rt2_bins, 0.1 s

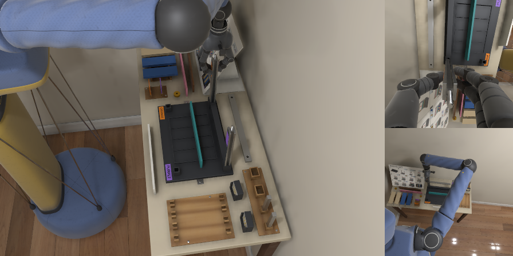R 759 -144 1103, -2 0 -100, -100 9 2, 16, tips 0 -20 176, 15 19 178, -15 19 178. Base. Camera 455 -1075 2066, 13 57 -81, 97 -22 0

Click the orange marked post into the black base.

0 128 128 126 128 128 128 254 128 128 128 128 128 128 128 128 128 128 128 128
